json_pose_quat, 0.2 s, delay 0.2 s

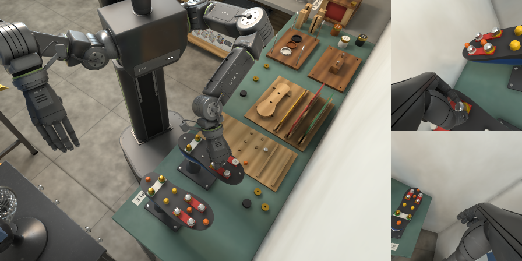R 434 -368 476, 0 0 -100, 100 0 0, 81, tips 13 -10 103, 18 89 104, 3 90 105, -11 90 102, -24 88 86. L 574 -36 198, -1 1 -100, -99 13 2, 5, tips 13 -26 104, 13 -51 105, 5 -37 55, -8 -34 50, -18 -34 44. Base. Camera 891 -315 1015, -47 30 -83, 52 85 2
{"right": {"position": [0.434, -0.368, 0.476], "rotation": [0.001, -0.707, -0.707, 0.000], "gripper": 0.081, "thumb": [0.013, -0.010, 0.103], "index": [0.018, 0.089, 0.104], "middle": [0.003, 0.090, 0.105], "ring": [-0.011, 0.090, 0.102], "little": [-0.024, 0.088, 0.086]}, "left": {"position": [0.574, -0.036, 0.198], "rotation": [0.001, 0.661, -0.750, -0.009], "gripper": 0.005, "thumb": [0.013, -0.026, 0.104], "index": [0.013, -0.051, 0.105], "middle": [0.005, -0.037, 0.055], "ring": [-0.008, -0.034, 0.050], "little": [-0.018, -0.034, 0.044]}, "base": [0.000, 0.000, 0.000]}

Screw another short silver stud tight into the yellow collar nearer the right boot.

{"left": {"position": [0.574, -0.037, 0.198], "rotation": [0.001, 0.212, -0.977, -0.004], "gripper": 0.000, "thumb": [0.014, -0.040, 0.100], "index": [0.015, -0.038, 0.101], "middle": [0.005, -0.038, 0.053], "ring": [-0.008, -0.034, 0.048]}}
